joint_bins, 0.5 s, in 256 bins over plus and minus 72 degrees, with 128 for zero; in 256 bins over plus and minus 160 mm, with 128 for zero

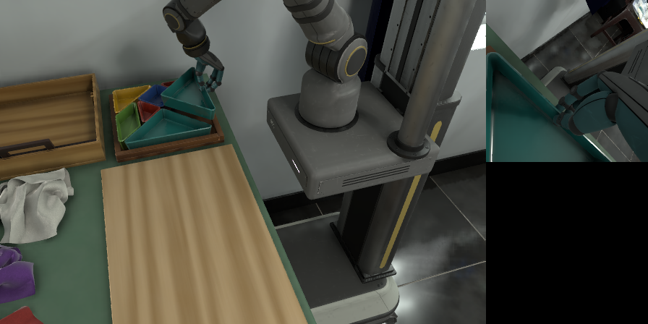R joints -24 32 -64 119 19 62 126, 311 -200 869, 32 2 -95, -95 -3 -32, 0, tips 13 34 104, 20 44 105, 5 45 105. Torso joints 516. Base. Camera 473 723 1486, -20 -70 -69, -96 28 0

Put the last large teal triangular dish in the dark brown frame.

130 129 128 128 129 128 128 0 128 128 128 128 128 128 128 128 128 128 128 128 128
